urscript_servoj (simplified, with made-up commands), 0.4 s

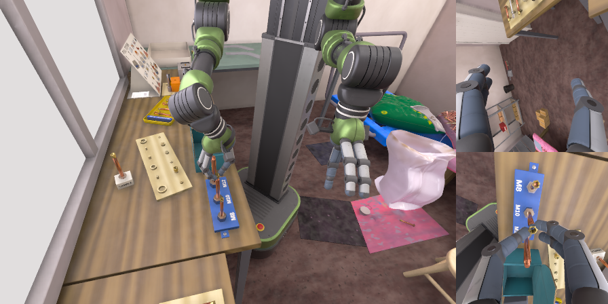R joints -35 21 59 31 -97 57, 446 94 145, 9 0 -100, 91 -41 8, 10, tips 0 -11 146, 12 13 146, -12 18 146. L joints 29 -23 122 0 -94 1, 380 389 258, 62 35 -71, -61 -35 -71, 126, tips 0 75 145, 12 -74 147, -12 -74 147. Torso joints 829. Base. Camera 759 396 601, -58 -48 -65, -65 76 1
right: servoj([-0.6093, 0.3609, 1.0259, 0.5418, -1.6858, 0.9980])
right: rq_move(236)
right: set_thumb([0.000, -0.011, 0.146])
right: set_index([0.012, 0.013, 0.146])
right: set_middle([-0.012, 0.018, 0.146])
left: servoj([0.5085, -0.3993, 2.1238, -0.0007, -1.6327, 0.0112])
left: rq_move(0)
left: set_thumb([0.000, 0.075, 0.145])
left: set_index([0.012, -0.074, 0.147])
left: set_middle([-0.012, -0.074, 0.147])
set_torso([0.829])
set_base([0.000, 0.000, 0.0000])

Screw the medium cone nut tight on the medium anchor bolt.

right: servoj([-0.6440, 0.1815, 1.2771, 0.5436, -1.0938, 2.0234])
right: rq_move(255)
right: set_thumb([0.000, -0.008, 0.145])
right: set_index([0.012, 0.008, 0.144])
left: servoj([0.5077, -0.3985, 2.1229, -0.0011, -1.6328, 0.0119])
